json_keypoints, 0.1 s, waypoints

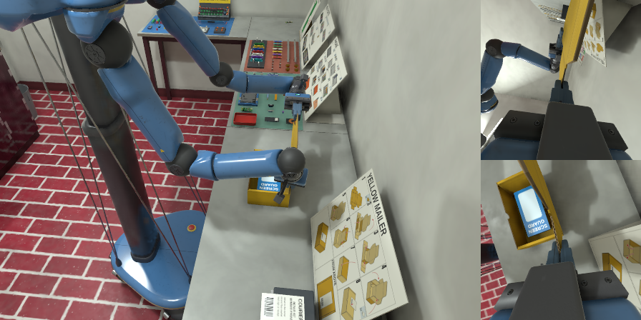R 551 -150 966, 7 49 -87, 98 -18 -3, 6. L 565 103 1063, -1 -100 0, 100 -1 -2, 2. Base. Camera 478 -954 1773, -9 74 -66, 99 11 0
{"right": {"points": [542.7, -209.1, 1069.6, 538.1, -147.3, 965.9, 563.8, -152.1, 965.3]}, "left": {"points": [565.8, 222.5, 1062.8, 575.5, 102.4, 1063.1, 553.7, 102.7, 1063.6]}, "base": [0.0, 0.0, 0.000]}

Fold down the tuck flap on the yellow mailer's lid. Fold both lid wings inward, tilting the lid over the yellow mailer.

{"right": {"points": [542.8, -208.5, 1070.0, 541.0, -147.6, 966.2, 560.7, -151.2, 965.6]}, "left": {"points": [561.0, 223.4, 1061.9, 569.7, 103.3, 1063.5, 549.6, 103.5, 1061.5]}, "base": [0.5, 0.1, 0.000]}
